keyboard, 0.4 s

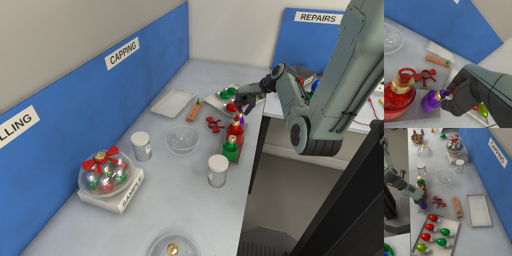R 229 615 855, -3 100 5, -66 -6 75, 4, tips 19 39 149, 21 72 150, 8 52 90, -13 48 79. Base. Camera 713, -1 64 77, 100 1 0

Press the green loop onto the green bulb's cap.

> a4 s3
